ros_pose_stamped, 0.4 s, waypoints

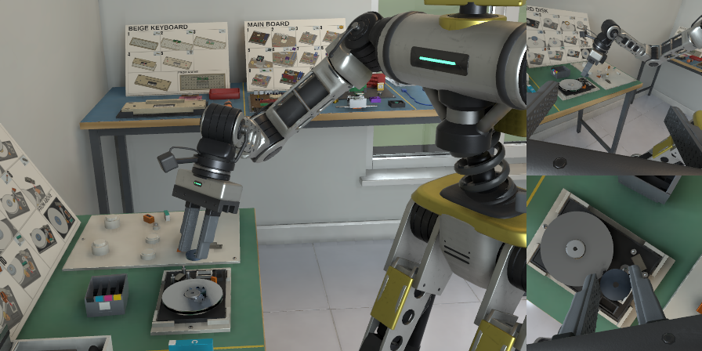R 486 -154 875, 37 10 -92, 28 -96 0, 31. L 255 302 1074, 26 -96 -10, -96 -26 -3, 110. Base. Camera 845 663 1327, -49 -80 -35, -85 53 -3
right_pose: {position: {x: 0.4856, y: -0.1538, z: 0.8749}, orientation: {x: -0.971, y: -0.139, z: -0.193, w: 0.026}}
right_gripper: {position: 0.0307}
left_pose: {position: {x: 0.2552, y: 0.3020, z: 1.0735}, orientation: {x: 0.581, y: -0.459, z: 0.542, w: 0.398}}
left_gripper: {position: 0.1100}
base: {forward: 0.0000, left: 0.0000, turn_left: 0.000}

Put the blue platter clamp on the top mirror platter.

right_pose: {position: {x: 0.5189, y: -0.0995, z: 0.8546}, orientation: {x: -0.958, y: -0.208, z: -0.193, w: 0.045}}
right_gripper: {position: 0.0243}
base: {forward: -0.0003, left: 0.0000, turn_left: 0.000}
